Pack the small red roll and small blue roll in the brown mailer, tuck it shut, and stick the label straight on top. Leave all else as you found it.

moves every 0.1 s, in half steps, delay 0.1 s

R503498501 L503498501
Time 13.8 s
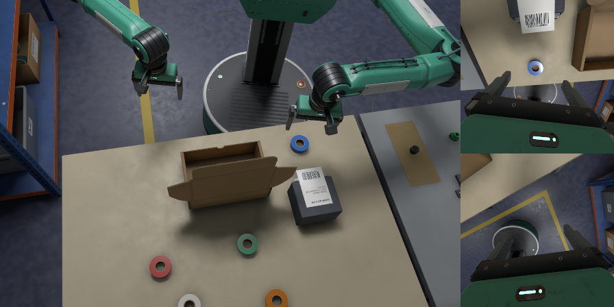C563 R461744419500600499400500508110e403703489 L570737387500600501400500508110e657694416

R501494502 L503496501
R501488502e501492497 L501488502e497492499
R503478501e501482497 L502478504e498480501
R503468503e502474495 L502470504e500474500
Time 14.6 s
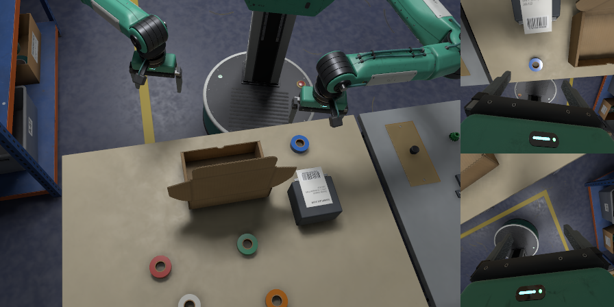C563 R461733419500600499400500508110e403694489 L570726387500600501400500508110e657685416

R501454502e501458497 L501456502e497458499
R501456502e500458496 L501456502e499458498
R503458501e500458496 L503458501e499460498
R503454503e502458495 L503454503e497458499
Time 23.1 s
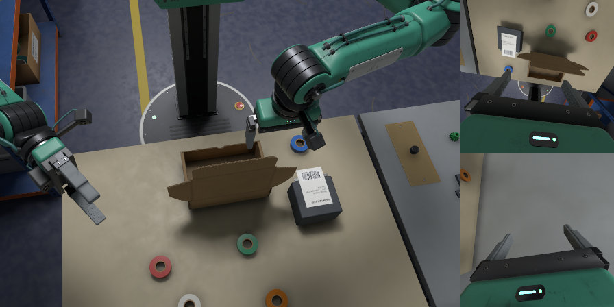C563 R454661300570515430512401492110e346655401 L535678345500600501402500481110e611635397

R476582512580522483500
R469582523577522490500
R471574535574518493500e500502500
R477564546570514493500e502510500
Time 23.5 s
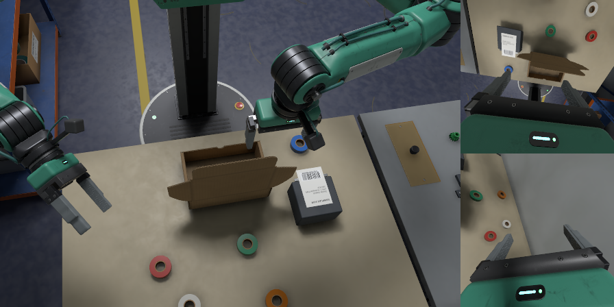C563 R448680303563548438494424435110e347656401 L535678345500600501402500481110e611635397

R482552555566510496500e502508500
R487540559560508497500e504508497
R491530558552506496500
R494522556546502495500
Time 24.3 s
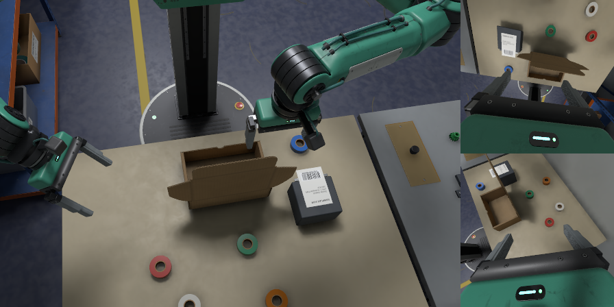C563 R442694324563576483484491402110e346657403 L535678345500600501402500481110e611635397

R499500520514498500500
R502498512
R503498506502500500500
hold
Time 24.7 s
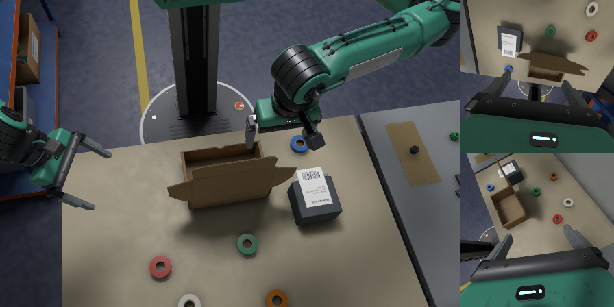C563 R442695328564577490484500401110e346657403 L535678345500600501402500481110e611635397

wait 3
R503496504
R503494506
hold
hold
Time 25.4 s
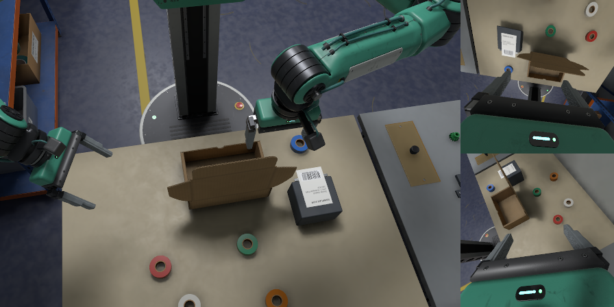C563 R443694328564577490484500401110e346657403 L535678345500600501402500481110e611635397

L513518518496504501474
L525540532492510501500
L538558547490516502500
L543568558488518502500
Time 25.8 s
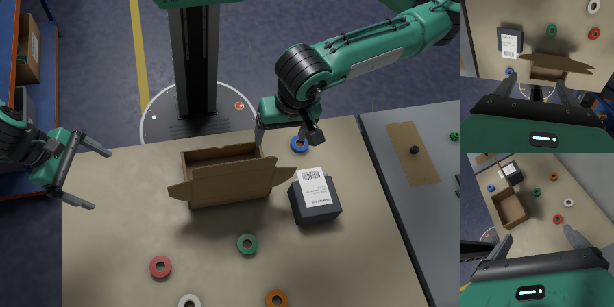C563 R442694328564576490484500401110e346657403 L538684349499600497401499487084e616638400

L544572562488518502500
R502502500500500500474 L544572560488518502500
R509522491501506504500 L543574558488520502500e555530568
R519546481501512506500 L544574560488520502500
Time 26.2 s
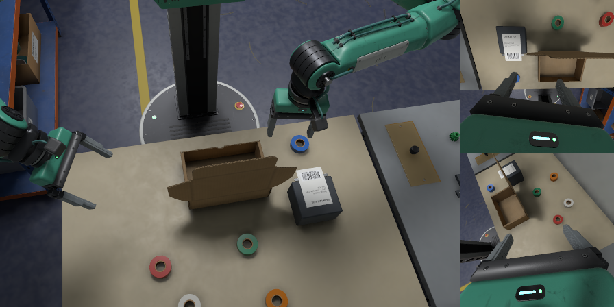C563 R443695328563577490484500401098e346657403 L548700362497599488400497501084e629647413

R526566470503516508500 L544574560488518502500
R531582465505520509500 L544574560488518502500
R534588460504522512500 L543572558488518502500
R534588460504522512500 L544572560488518502500
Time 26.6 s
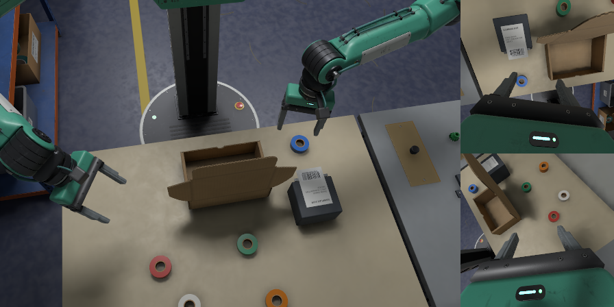C563 R449711320557581484471502404084e351663397 L557717375493598479401496516084e640653431

R533586463504522512500 L542572560488520502500
R531586463504522512500 L542574560488520502500
R530588461504522510500 L542572560486518502500e524500587
R530588461504522510500 L541572558486518502500
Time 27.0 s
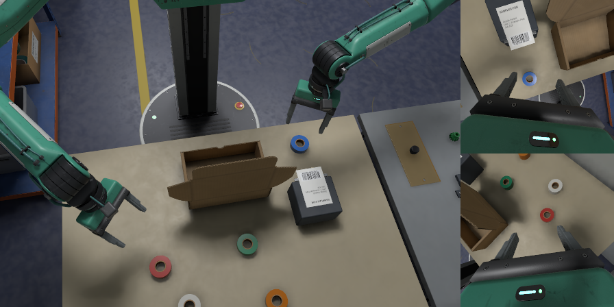C563 R456730311547586479455502411084e362672388 L566734388488595472405497531084e648658451

R531588463504522512500 L539576555488520502500
R531586465504522512500 L531578546488520502500
R526574474502520510500 L513570518488516502500
R518558483501514508500 L495558495492512501500
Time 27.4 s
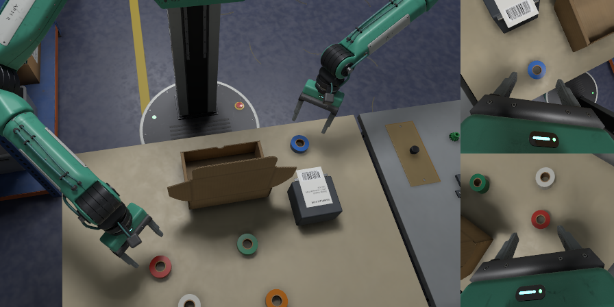C563 R463750302536590475441501419084e376681381 L574751399481592465411499545084e651658467

R507532491501508504500 L492532489496506501500
Re509498495 L495508497
hold
hold
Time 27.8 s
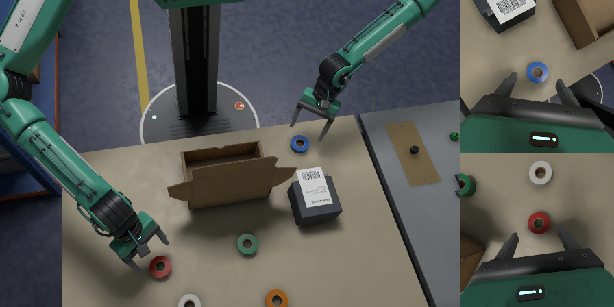C563 R465756300532591473437499422084e382685379 L573757397479591463413500548084e650661466

hold
hold
R498500500
R496500501 L498496500
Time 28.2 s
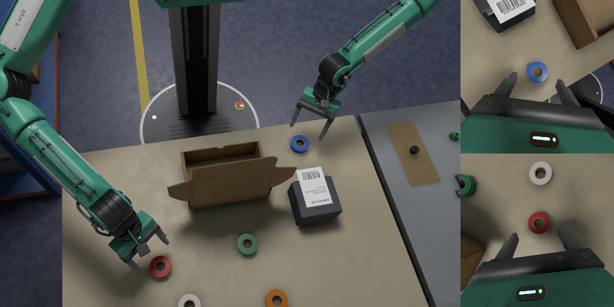C563 R465756300532591473437499422084e382684379 L573757397479591463412500548084e650661466

hold
hold
hold
R503512495 L495512497
R510528488 L493528491
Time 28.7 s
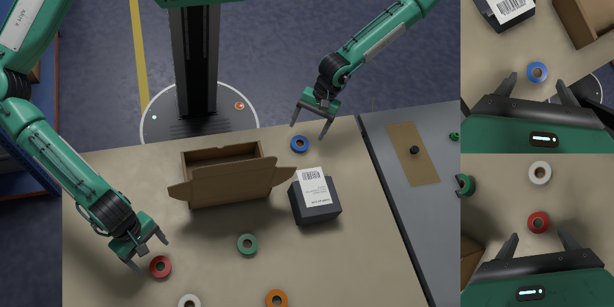C563 R464756300533591473437499422084e382684379 L573756397479591463412500548084e650661466

R516544483 L490542485
R517548481 L489548481
R516542485 L490542485
R511530490500500500500 L493532491
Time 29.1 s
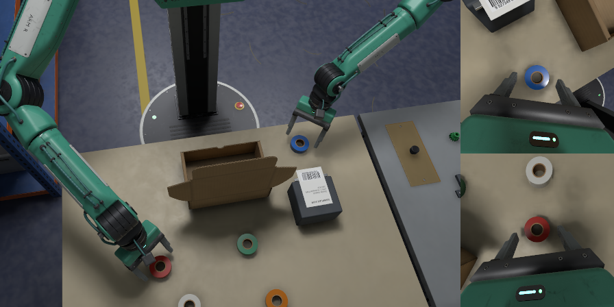C563 R467765296533591473437500422084e389689377 L571765394479591463412500548084e647667460

R505516495 L495516497
hold
hold
R500502500500500500461 L500500500500500500461
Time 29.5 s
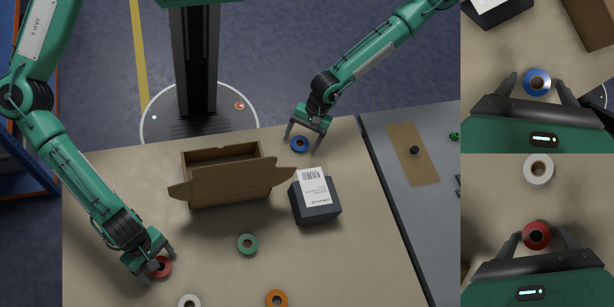C563 R469769294532591473437499422084e393691377 L570770392479591463412500548084e646670458

hold
hold
L498498500
Le498498490
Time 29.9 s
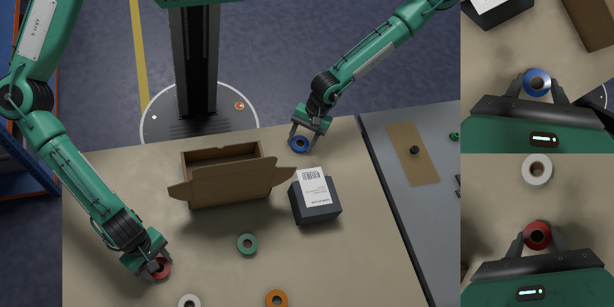C563 R469769294532591473437499422056e393691377 L570770392479591463412500548057e646670458

hold
hold
hold
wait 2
L499498504
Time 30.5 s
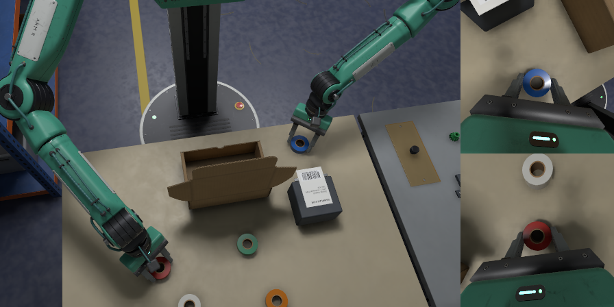C563 R469769294532591473437499422056e393691376 L570770392479591463412500548057e646670457

hold
hold
hold
R497474507502496498500
R494444513502494498500 L500494502500502498500
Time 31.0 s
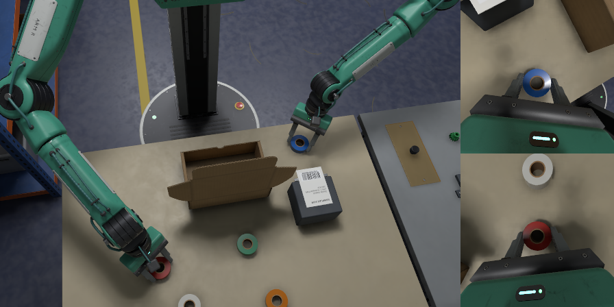C563 R469769294532591473437499422056e393691376 L570770392479591463412500548057e646670457

R488418524500492500500e456462501 L501472508500508498500
R487412547500488500500e444458507 L500444510500516500500
R489432575500488498500e438470520 L496422503500524500500
R493462598500488500500 L490414489500530500500
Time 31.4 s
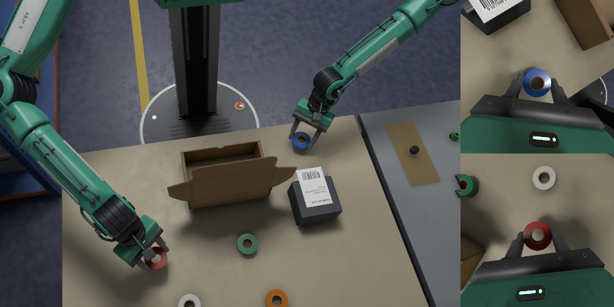C563 R467754300534591475442500419056e384684378 L570764393477591464416500554057e648665459

R495480610500488500500 L477432457500534500500
R497486612502488500500 L464458425502534500500
R499488611502490500500 L456474410502532500500e472492399
R503488611500490500500 L450480411500530500500e466492398
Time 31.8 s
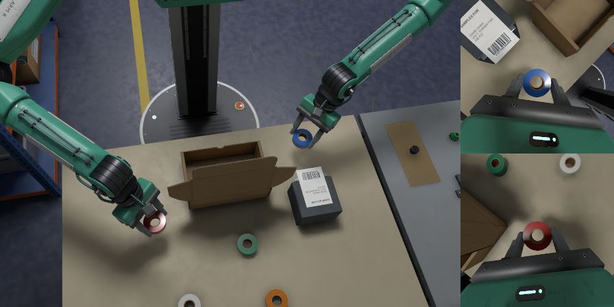C563 R466748323536591478449499414056e370681386 L566750384469591471431500573057e648658452

R525488605500488500500 L434484427498532500500e458500401
R550490598502486500500 L417488448498534500500e453506406
R575494577502488500500 L405494472500532500500e448510411
R592498559500488500500 L395496490500530500500e445512418
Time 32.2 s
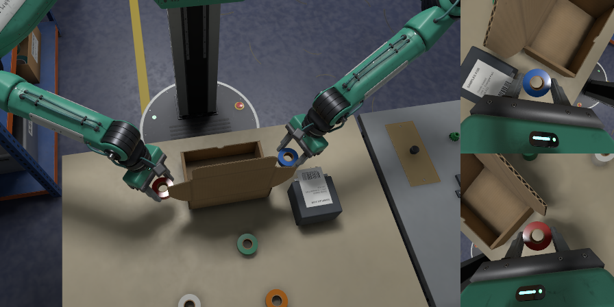C563 R472746346538591482457500410056e366682390 L552747367463591479451500587057e639657430

R601500551500488500500 L393500500500530500500
R600500547500490498500 L395500504500528500500
R585498539500492498500 L410498506500524500500
R563498531500494500500 L432498505498518500500
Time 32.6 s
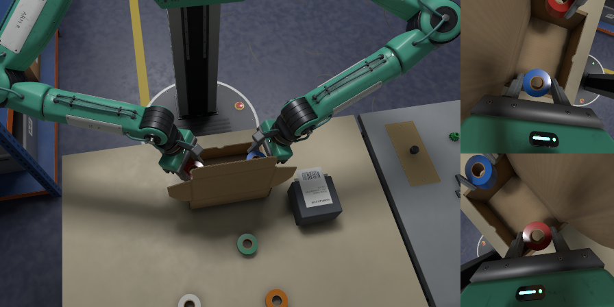C563 R493746357539591485465500406056e380690384 L528747366460591489472500596057e626661413

R535498517500496500500e532506485 L464498504498510500500
R511498508 L488496504
hold
hold
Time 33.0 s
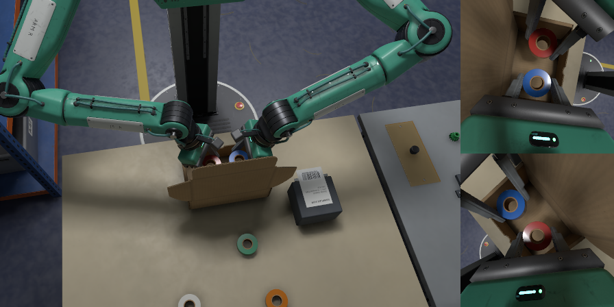C563 R502746361540591486468500405056e388692381 L519747366459591492481500598057e620662407

hold
hold
R500518500 L500520502
R500540502 L501542504e490522498
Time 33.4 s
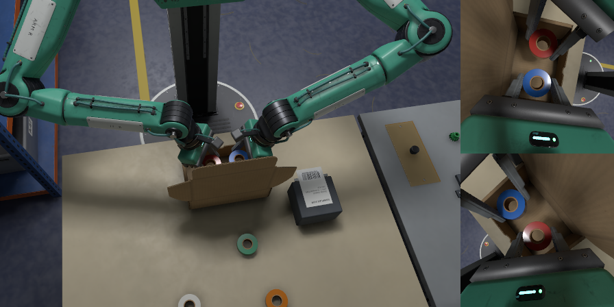C563 R501747361540591486468500405056e388692381 L519747366459591492481500598057e620662408

R501560504 L501562504e486532498
R503570504 L503572504e484536499
R502566502 L503566504
R500552502 L503552504500500500500
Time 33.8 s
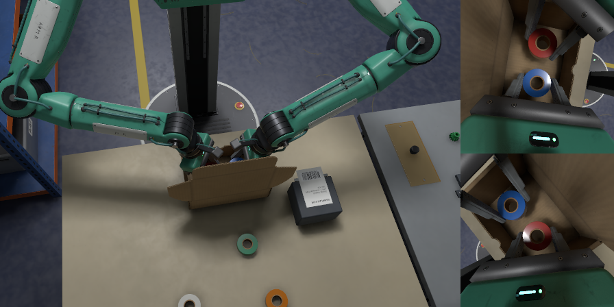C563 R502761361540591487468500405056e389697383 L520761366459591492481500598057e618669407

R498536502 L501538504
R498524502500502500517 L501524504500500500515
R498510502 L500512502
R500502502
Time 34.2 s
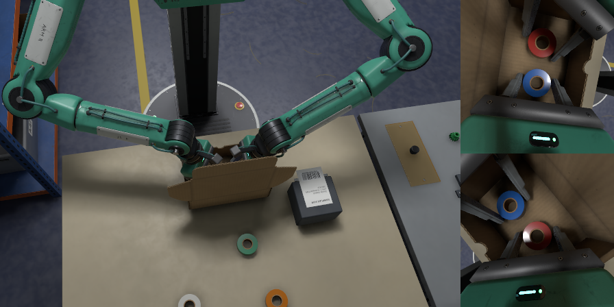C563 R502768361540591486467500406073e391701386 L520769367459591492481500598072e616674408

R500500502
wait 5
R501498504
L498500502
hold
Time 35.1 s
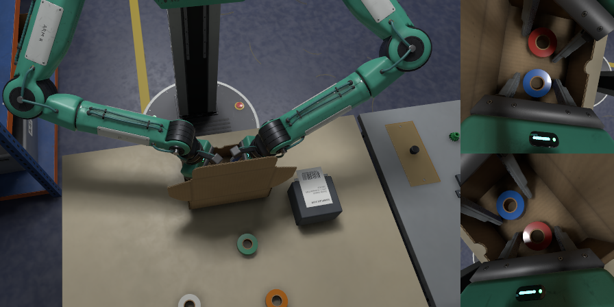C563 R502769361540591486467500406073e391701386 L520769367459591492481500598072e615674408

hold
R498472502499496496500 L500470502499500504500
R498442502499490494500 L500442502499500506500
R498416502498486490500 L505418503497500509500e530458510
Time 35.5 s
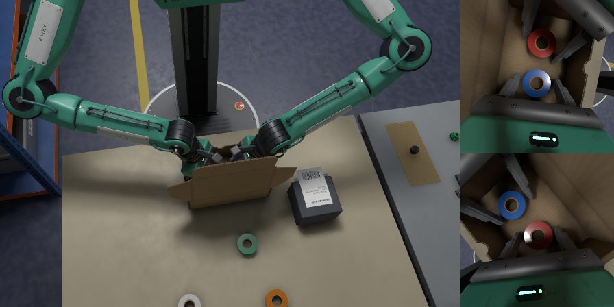C563 R502767361541590487468501405073e390701386 L520767367457590492481500598072e616674408

R492402499498482488460 L509404505498500510460e537452517
R473404494498480486500 L527404504498500512500e550452533
R451416487500480486500 L550416506498502514500e558456550
R430434479500482486500 L572434509498502514500
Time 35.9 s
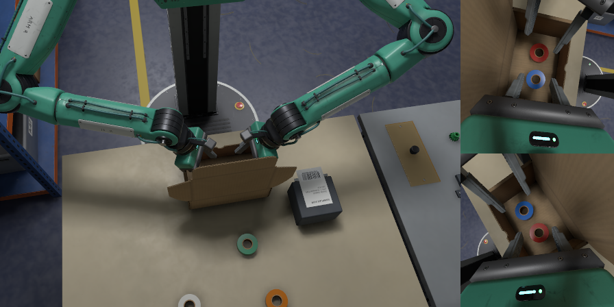C563 R499747361550586491481501402052e381690383 L523748367451587490481500598044e625664413

R417450474498482488500 L585450511498500512500
R411460473498482488500 L591460512498500510500
R411462471500482488500e433444537 L593462510498500512500
R412462469500482488500 L592462508498500512500
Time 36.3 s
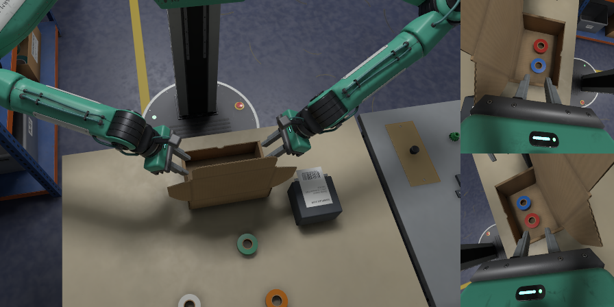C563 R482735355558581498495502400033e364678389 L541736369443581489481500598032e639657430

R419462464498482486500 L589462498498500512500
R453466445498480486500 L563466466498502512500
R491472427500478486500 L534470434498502512500e493506483
R517482428500482488500 L510482423498500512500e484508460
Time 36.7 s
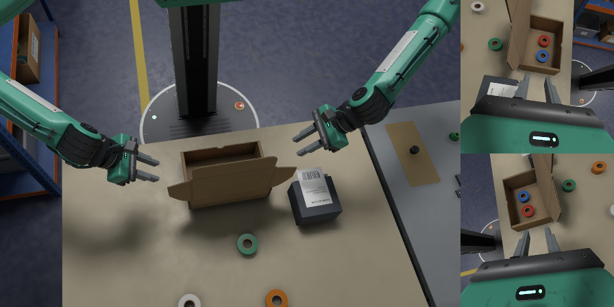C563 R466727346566575506509501400033e355670395 L559727366435575487481500598032e646655444

R526488443499488492500 L498488436499500508500e482512460
R518492473499494496500 L495490468e488508476
hold
hold
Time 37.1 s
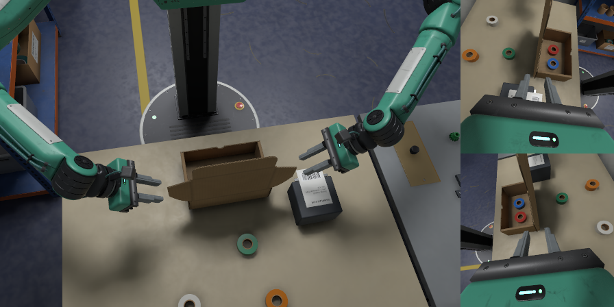C563 R470724333569571514519501402033e363674388 L560725353431571487482499598032e643657437

hold
hold
hold
R502500500 L500502500
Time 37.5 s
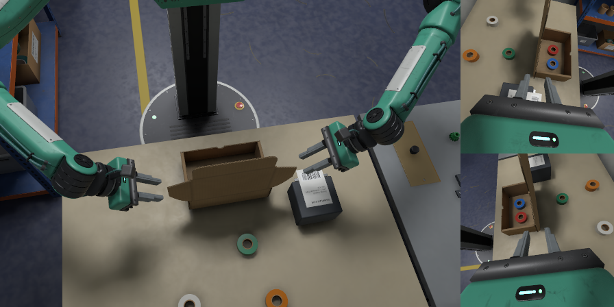C563 R470724334570571514519500402033e363674388 L560725353431571487481500598032e643657437

hold
L500500502
hold
R498498500
hold
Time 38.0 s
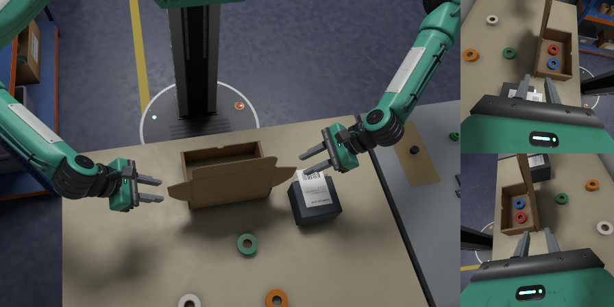C563 R470724334569571514519500402033e363674388 L560725353431571487481500598032e643657437

R507504503 L494504499
R517514507 L482514499
R528528512 L471528496
R537536515 L462538492
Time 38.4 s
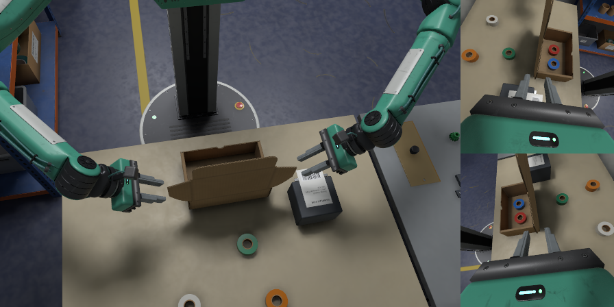C563 R472726334570571514519500402033e364675388 L558727352431571487481500598032e642658436

R539536514e526518486 L462536492
R532530513 L467528495
R522518509 L480518499
L492506501
